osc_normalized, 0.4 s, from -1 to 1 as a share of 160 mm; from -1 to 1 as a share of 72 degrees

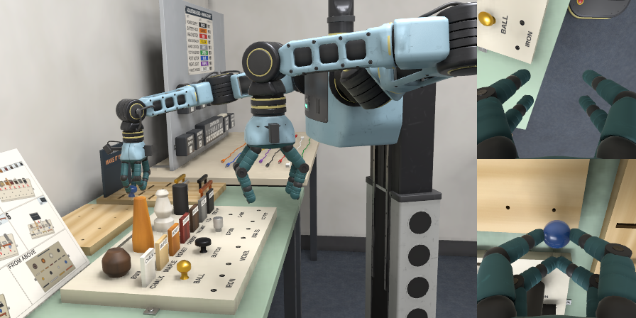R 580 -240 889, 0 0 -100, -29 -96 0, 25, tips 19 -20 130, 19 21 131, -19 5 126, -19 -5 126. L 303 361 1013, 0 0 -100, -100 0 0, 60, tips 18 38 131, 19 -38 131, -19 -38 131, -19 38 131. Base. Camera 464 1192 1238, -12 -97 -19, -99 13 -4

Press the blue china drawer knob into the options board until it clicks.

[-0.513, 0.138, 0.193, -0.006, 0.000, -0.005, 0.83, 0.000, -0.011, 0.012, 0.000, 0.013, 0.013, 0.000, 0.007, 0.007, 0.000, -0.007, 0.007, -0.002, -0.001, 0.001, 0.000, 0.000, 0.000, -0.08, 0.000, 0.000, 0.000, 0.000, 0.000, 0.000, 0.000, 0.000, 0.000, 0.000, 0.000, 0.000, 0.000, 0.000, 0.000]
